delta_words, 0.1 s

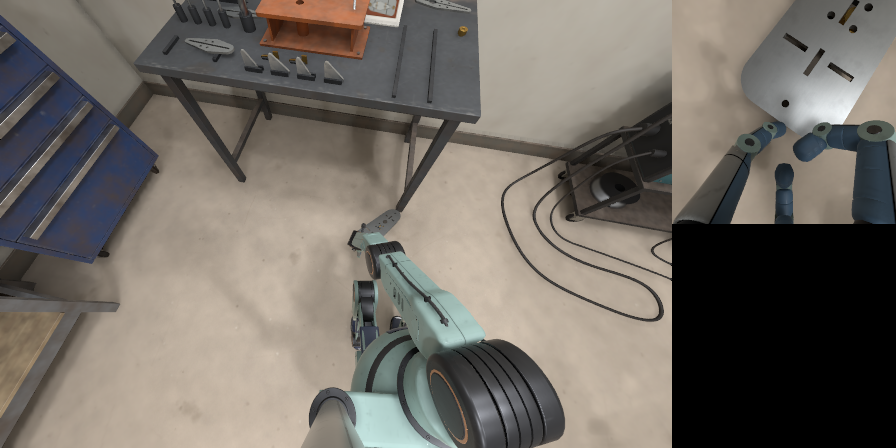R 144 1200 354, 19 96 21, 72 1 -69, 13, tips 0 -6 150, 17 9 108, -16 10 108. Base. Camera 1242, 0 93 37, 100 0 0

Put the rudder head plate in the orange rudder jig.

R right 2 tipaway 0 close 1t500513493i500500500m500500500 B500500500
